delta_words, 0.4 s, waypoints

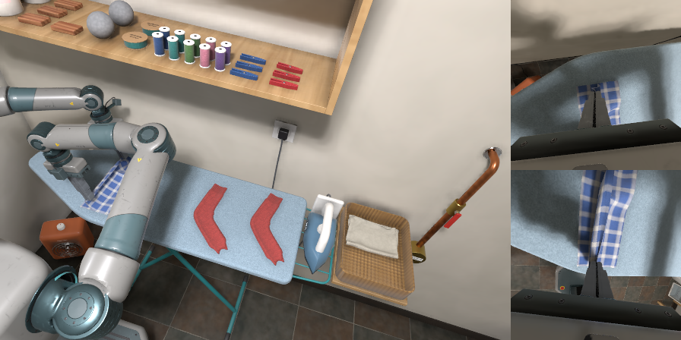R -483 908 680, 24 97 -6, 93 -25 -26, 2. L -427 908 892, 24 97 -6, 93 -25 -26, 2. Base. Camera 1844, 8 72 69, 99 -11 0

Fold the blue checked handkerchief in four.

R left 14 down 34 away 4 tipaway 0 open 28 L left 15 down 34 away 5 tipright 1 open 28 B500501500
